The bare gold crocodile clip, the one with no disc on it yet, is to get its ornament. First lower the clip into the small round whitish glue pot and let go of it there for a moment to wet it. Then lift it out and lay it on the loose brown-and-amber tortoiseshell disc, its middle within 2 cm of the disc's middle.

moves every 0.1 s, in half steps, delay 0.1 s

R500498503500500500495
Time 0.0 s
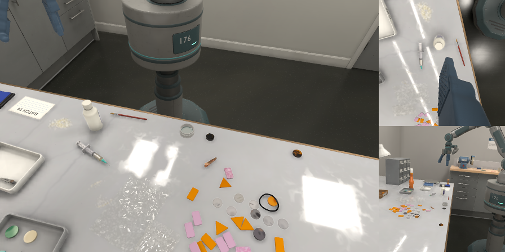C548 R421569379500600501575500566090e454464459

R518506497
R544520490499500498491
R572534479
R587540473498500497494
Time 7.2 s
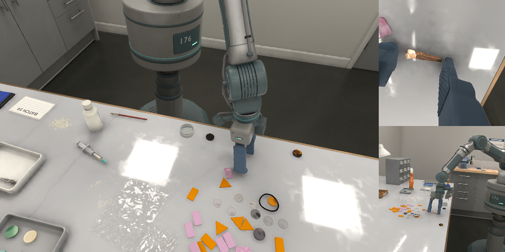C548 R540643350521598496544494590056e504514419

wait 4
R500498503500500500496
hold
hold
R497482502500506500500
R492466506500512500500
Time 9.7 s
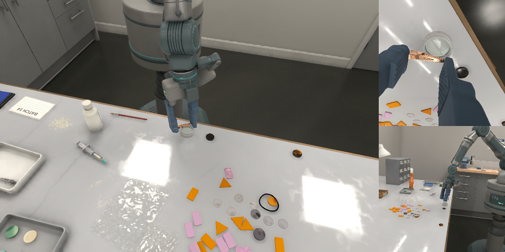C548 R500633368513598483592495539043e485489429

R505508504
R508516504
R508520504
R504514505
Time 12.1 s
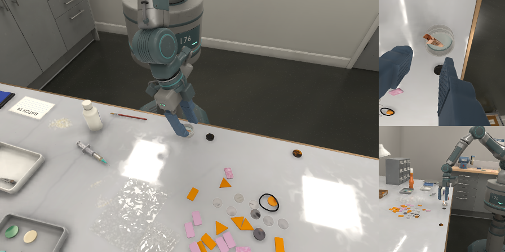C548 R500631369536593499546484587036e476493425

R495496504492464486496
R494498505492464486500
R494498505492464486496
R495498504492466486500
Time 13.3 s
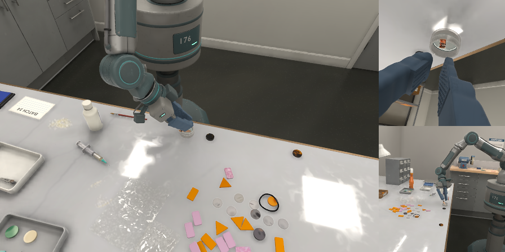C548 R497632371559579517472501596014e465505418

R498498507487472482500
R498498504489476486500
R499500506492484489500
R499498506494492492500
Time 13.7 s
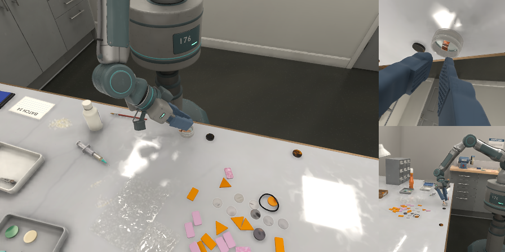C548 R497632371564574521457512589014e462510416

R500496503
hold
hold
R502508503
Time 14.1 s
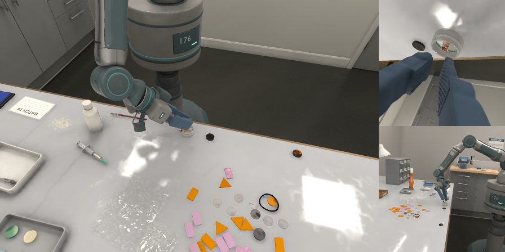C548 R496632371566572522454516587014e461511416

R502518503
R502520503
R503516500
R502510499
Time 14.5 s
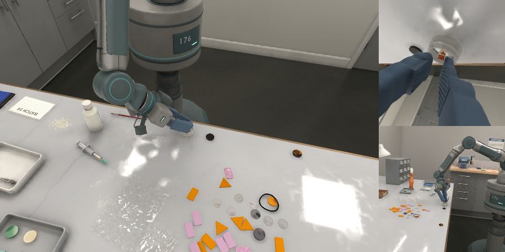C548 R497636372566572522454515588014e462513415

R502508499501500502500
hold
R501498502500500500500
R500496503
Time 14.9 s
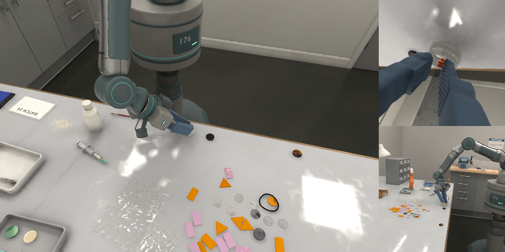C548 R497638371565572522454514588014e462515414

hold
R500498503500500500493
hold
hold
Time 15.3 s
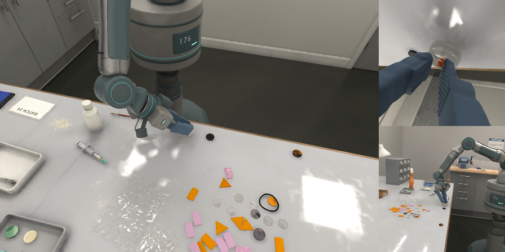C548 R497638371566572522454515588014e462515414

hold
hold
hold
R498488501
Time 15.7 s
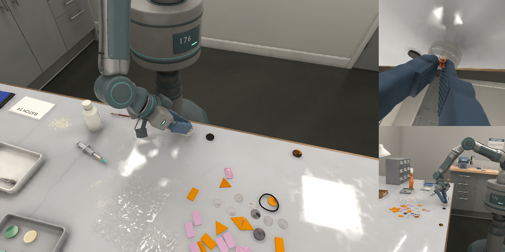C548 R497638371566572522454515588007e462515414

R497480500
R496470501
R498466501500502500500
R522462493500516500500
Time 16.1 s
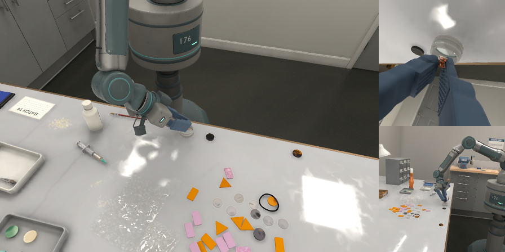C548 R496634371566572522454515588007e462513415

R553462488503528500500
R584468483504532499500
R602476480506530498500
R612486477505526496500
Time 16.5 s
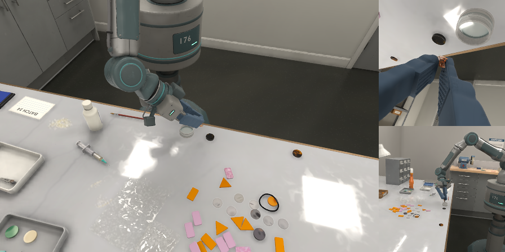C548 R508628368569572512471513595007e466506418

R612490477502524496500
R612494477502522496500
R611496478504522495500
R612500477504520495500
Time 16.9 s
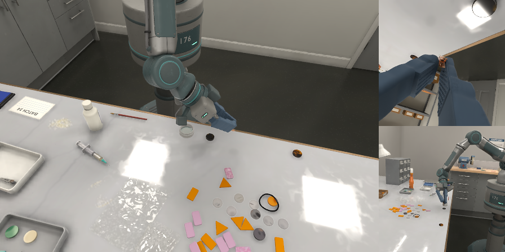C548 R531626363571570502487510599007e479505418

R611502475502520493500
R612504477502520493500
R611506478502522493500
R609508477502522493500
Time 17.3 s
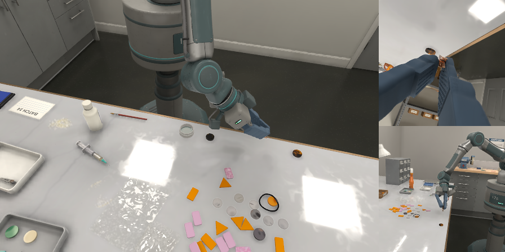C548 R554628357573568494501507600007e492508418

R607510476504524492500
R595514480504524489500
R577514483504524489500
R551516488504524489500
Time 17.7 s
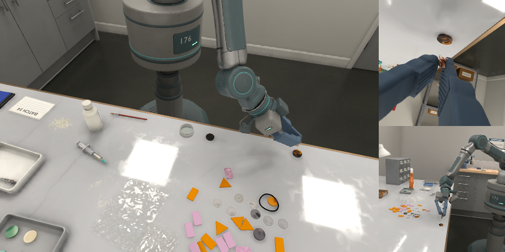C548 R573630353575565486516504599007e505514419

R527514493503520490500
R509508498501512494500
R503500500
hold
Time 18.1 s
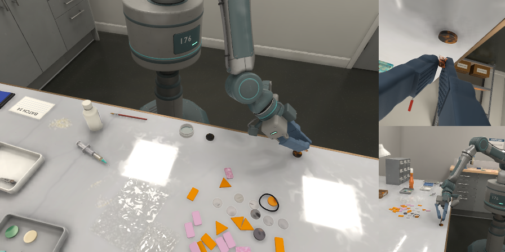C548 R580633351576561477529500596007e509518419

hold
R501508502
R502516503499500498500
R502520503
R501514502
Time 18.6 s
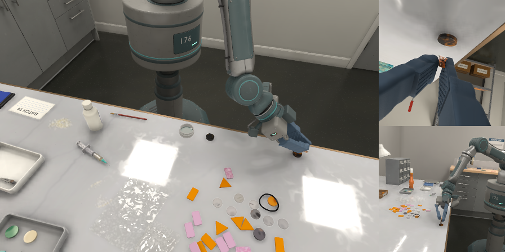C548 R580635351576560477529500596007e510520419

R500510503
R500506503
R500502503
R501498502500500500511
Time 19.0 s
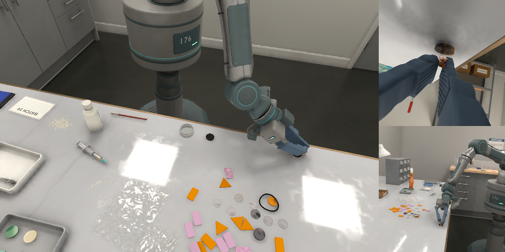C548 R580638351577560477529500596007e510522418

hold
hold
hold
hold
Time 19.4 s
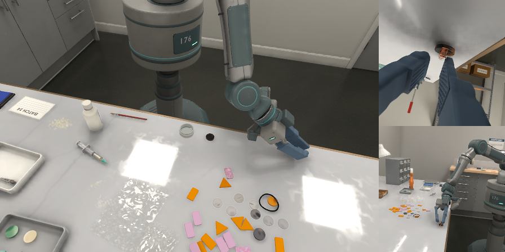C548 R581638351577560477529500596018e510522418

hold
R499482506502500506500
R500464510504500512524
R497446512505500521500
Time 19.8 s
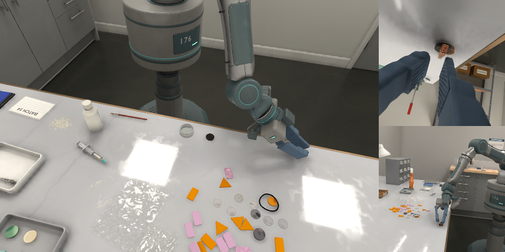C548 R580637351575562478529500596018e510521418

R485442513509500528540
R472436513510500530539
R461436514509500528538
R455446516506500525500
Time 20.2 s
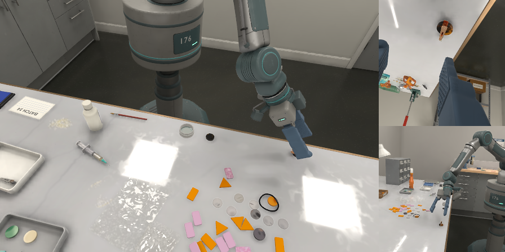C548 R577625353563576481529499596071e511508424

R456458515504500519500
R473476510504498512500
R489490506
hold
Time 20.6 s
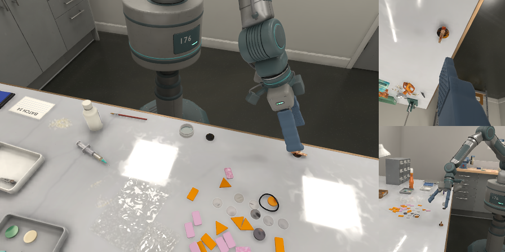C548 R570618355554583484529500596090e508498429

R501498504500500500500
hold
hold
R500498503
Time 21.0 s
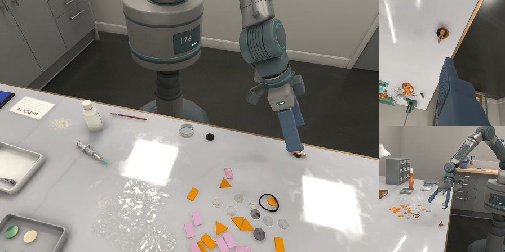C548 R570618355554583484529500596090e508498429

hold
hold
R501498504
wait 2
R500498503
hold
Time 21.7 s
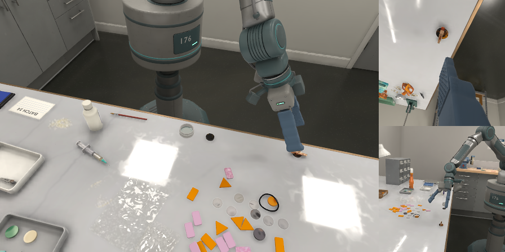C548 R570618355554583484529500596090e508498429

hold
hold
hold
hold
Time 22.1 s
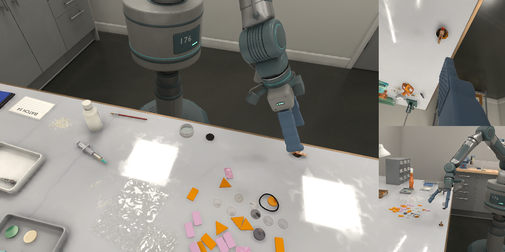C548 R570618355554583484529500596090e508498429

hold
hold
hold
hold
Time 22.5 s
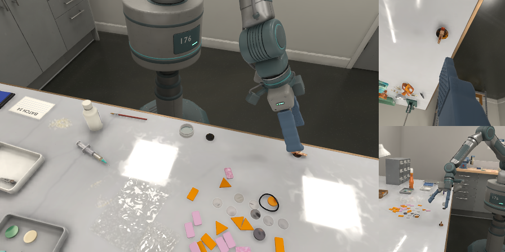C548 R570618355554583484529500596090e508498429

done
